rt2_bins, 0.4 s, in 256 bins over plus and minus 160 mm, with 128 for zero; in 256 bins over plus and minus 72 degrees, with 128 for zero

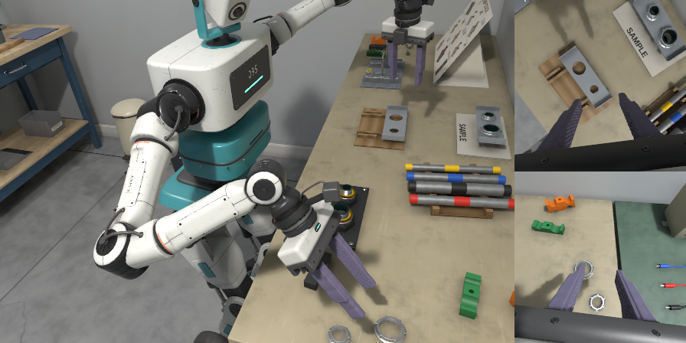R 539 -400 982, 63 -1 -78, -2 -100 0, 55. L 464 334 1056, 6 11 -99, 95 -32 2, 68. Base. Camera 637 -857 1584, -42 70 -58, 89 45 -10

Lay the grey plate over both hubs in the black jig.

0 128 128 128 128 128 128 145 113 164 135 118 132 168 121 128 128 128
